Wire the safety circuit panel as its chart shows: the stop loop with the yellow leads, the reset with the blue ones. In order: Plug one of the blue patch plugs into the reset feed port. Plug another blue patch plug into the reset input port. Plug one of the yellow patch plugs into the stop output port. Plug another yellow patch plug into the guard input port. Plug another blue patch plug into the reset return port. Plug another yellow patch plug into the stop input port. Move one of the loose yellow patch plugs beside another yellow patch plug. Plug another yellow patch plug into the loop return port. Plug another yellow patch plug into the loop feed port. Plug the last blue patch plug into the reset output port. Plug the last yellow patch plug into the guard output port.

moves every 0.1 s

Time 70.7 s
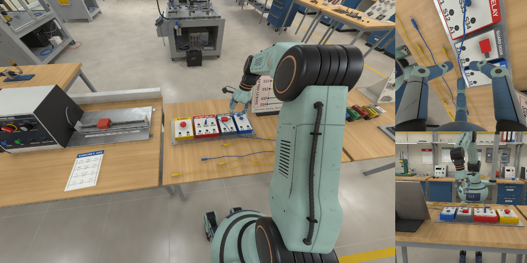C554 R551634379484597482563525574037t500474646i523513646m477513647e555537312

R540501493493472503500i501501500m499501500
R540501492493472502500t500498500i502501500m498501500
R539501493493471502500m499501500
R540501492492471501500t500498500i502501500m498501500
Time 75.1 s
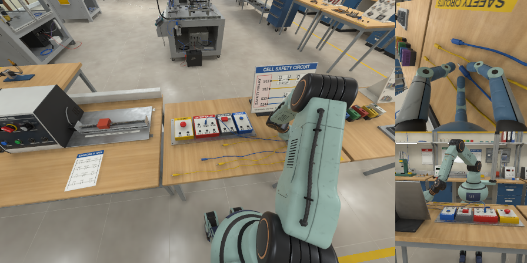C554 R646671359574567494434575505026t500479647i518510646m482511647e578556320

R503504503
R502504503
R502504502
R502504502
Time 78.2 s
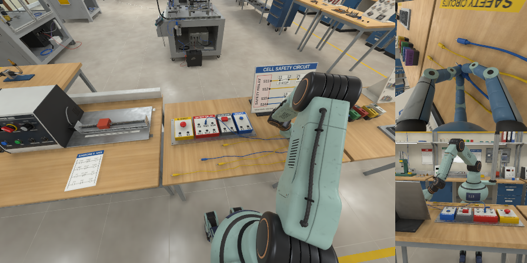C554 R647668361574567495433574505006t500492643i512503644m489504644e578555319

hold
Rt500501499
hold
R499498500500499501500
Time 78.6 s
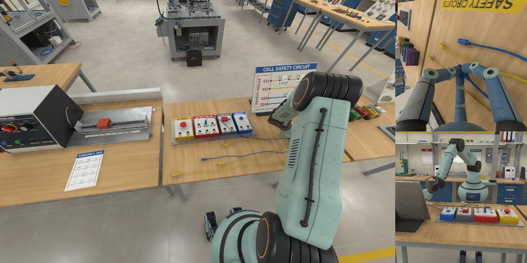C554 R647667360574567494433574505006t500492643i512503644m489504644e578554319

R499494500500497502500
R499488500500494504500i490498496
R499483500500490506500
R499479499500488508500
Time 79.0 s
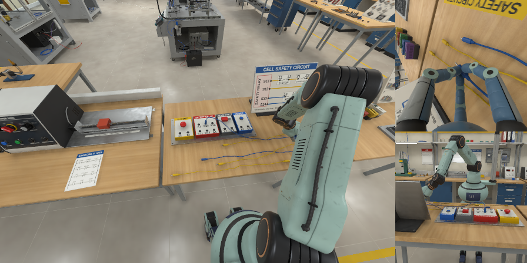C554 R646662361570572503428570497006t500492643i512503644m489504644e578548315

R499475499499486510500
R499473500499485511500
R499472500498485511500
R499472499497485510500i490498495
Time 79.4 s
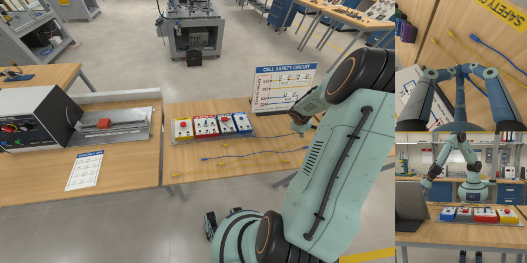C554 R645650361556582514421557479006t500492643i512503644m489504644e579535305

R498473500497485510500
R496475502496485510500
R491477504495486510500
R482481506495486511500
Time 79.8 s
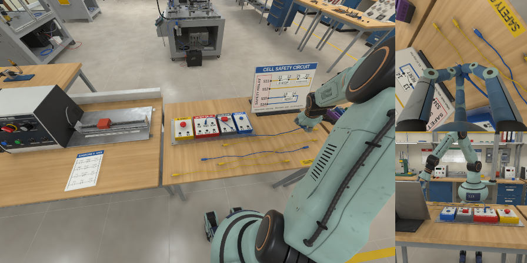C554 R642640362539590519420543459006t500492643i512503644m489504644e578528297

R473487508494487513500
R466490511492488513500
R461493513491488513500
R458496513490489513500
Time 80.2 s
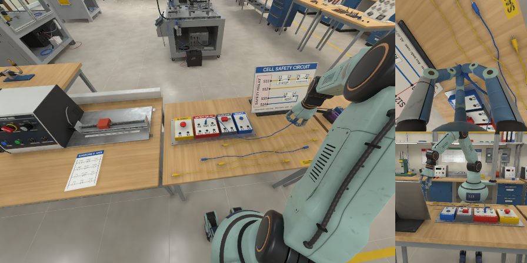C554 R626636367519597514423524441006t500492643i512503644m489504644e576527296

R458497512490489513500
R457496513489489513500
R457496513489491513500
R457498513488494513500
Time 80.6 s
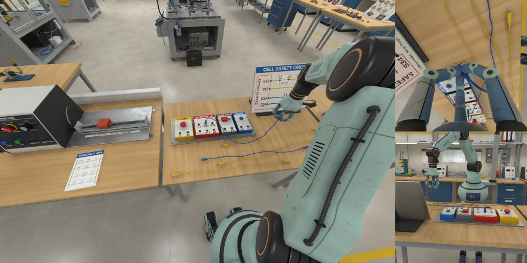C554 R607634372500600500430500429006t500492643i512503644m489504644e574530301

R460500513487498513500
R464502511487503513500
R470503509488508512500
R475503507489511512500
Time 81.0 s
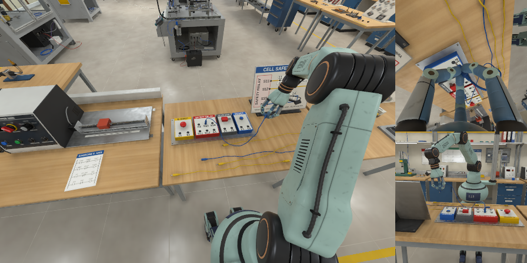C554 R592634376481597483428475436006t500492643i512503644m489504644e574540310

R478504507490512512500
R478504507491512512500
R478505507492512512500
R478509506493512512500
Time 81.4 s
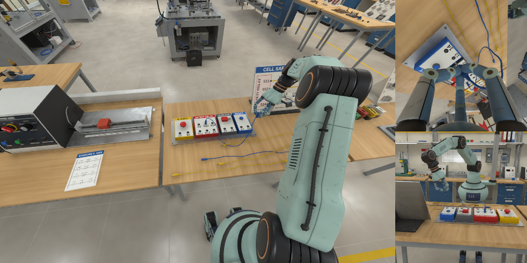C554 R582636379461589476424455454006t500492643i512503644m489504644e576549317

R479519506493511513500i490497495m510498495
R481529506494510513500
R485535505495508511500
R489534503497506508500i490498495
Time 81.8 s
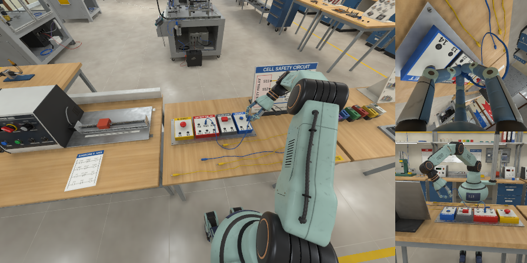C554 R574648381444579475427439469006t500492643i512502644m489504644e579561322

R493528502498504506500
R496519501499502504500
R498510500
R499503500m509497495
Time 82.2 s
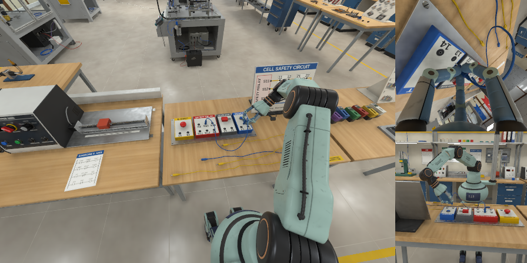C554 R572655381440576475430435471006t500492643i512502644m489504644e581568325

hold
hold
R499503499498500498500
R497506498497500497500
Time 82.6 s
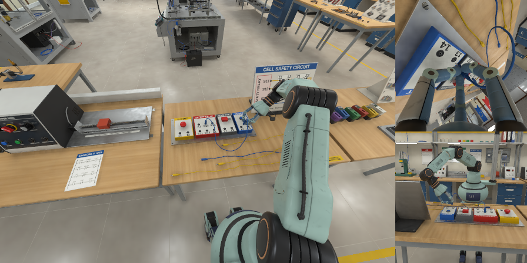C554 R572655381441577474428436472006t500492643i512502644m489504644e580568325

R498506499
R500505499499500499500
R500504500t500501500
R497503500
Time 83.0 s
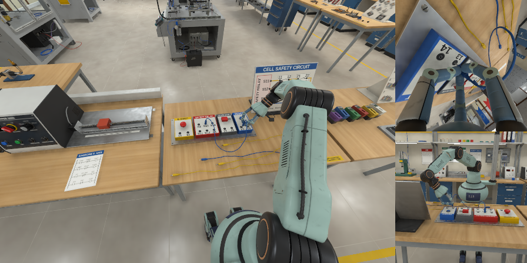C554 R571658381442577473428436473006t500492643i512502644m489503644e580569326

R497503501i489499495
R497502501
R499503500
R500503500
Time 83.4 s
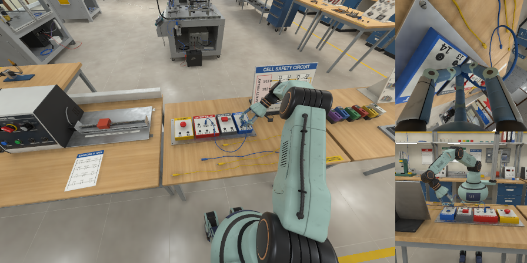C554 R570659381442577473428436473006t500492643i512502644m489503644e579570326

hold
R500502500m509497496
Rt500501499i492499496m508498496
hold
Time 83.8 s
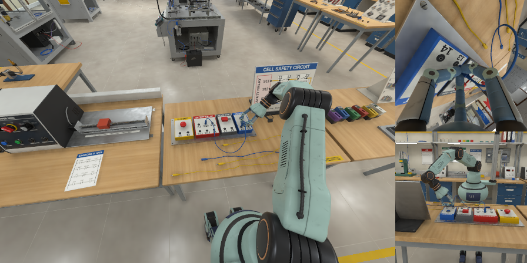C554 R570659381442577473428436473004t500492643i511502644m489503644e579570326

hold
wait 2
R500500500
R502500501t500502499i490498495m510497495
R503501501t500503499i489498495m511497495
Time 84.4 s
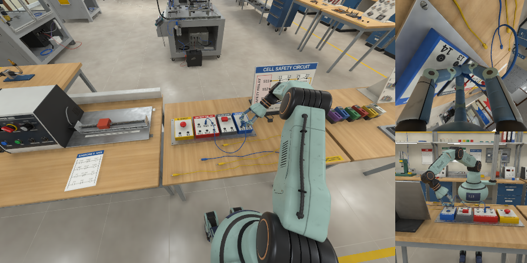C554 R570659381442577473428436473004t500493642i511502644m489503644e579570326

R503503501i489498494
R502506501t500499500i492499496m508498496
R502508501t500493503i500504501m500502501
R502508501
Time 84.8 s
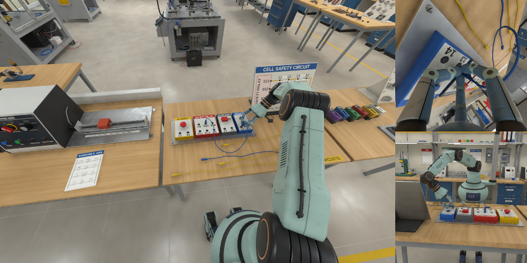C554 R572661382442577473428436473003t500492643i510503643m491504644e580573327

Rt500500501i495500498m505499498
R500501500t500508496i490495494m510495494
Rt500501502i501500503m500501503
Rt500499503i503502504m498502504
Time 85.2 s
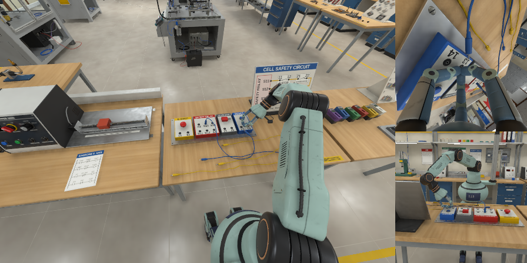C554 R572662382442577473428436473000t500491644i507504643m493504643e580574327

Rt500495503i507504504m493504504
Rt500492501i507504501m492504501
Rt500491500
Rt500491500
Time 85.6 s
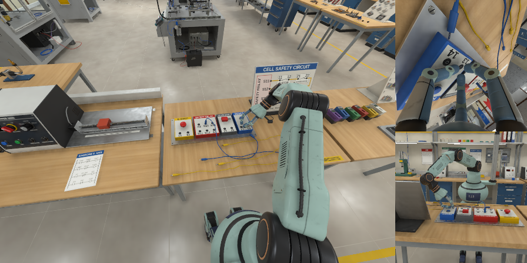C554 R572662382442577473428436473015t500486645i514508646m486508647e580573327

Rt500492501i502501500
Rt500492502
Rt500491503i501501500m499501500
Ri501501500
Rt500489504i502502500m498501500
R501501500501500496500t500488504i502501500m498501500
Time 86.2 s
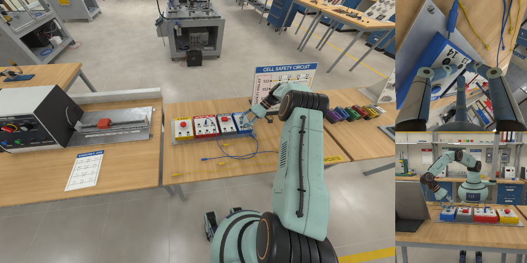C554 R572662382442577473428436473021t500483644i517510646m483510647e580573327

R500500500504500491500t500486504i502501500m498501500
R498499499506499487500t500485504
R496498498507499485500t500486504
R495497498507500484500t500487504
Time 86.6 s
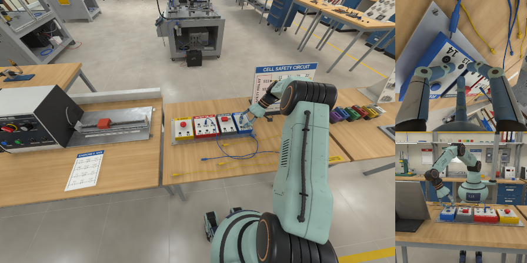C554 R571661381456587479419451468028t500478646i518511646m481511647e575562324

R494497497507500483500
R494497497508499483500
R494496498508499483500t500497501
R494495498508500483500t500505499
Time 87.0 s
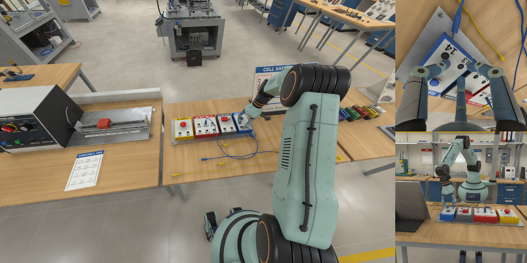C554 R570660380479597490410477464034t500468649i519511646m481511647e566548319

R494495498507500485500t500509498
R495496498505500488500t500509498
R497498498504500490500
R498499499503500494500
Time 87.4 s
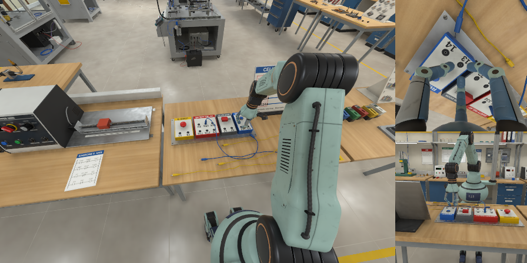C554 R568659380498600499407498463028t500477647i519511646m481511647e559541314

hold
hold
R502501501
R502503501t500506500i496498500m504498500
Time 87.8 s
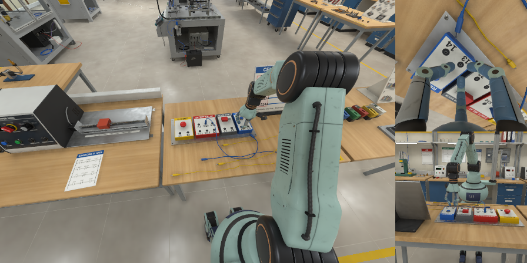C554 R568659380500600500407500463028t500478647i519511646m481511647e558540314

hold
Rt500506500i496498500m505498500
Rt500506500i496497500m505497500
Rt500506500i496497500m505497500
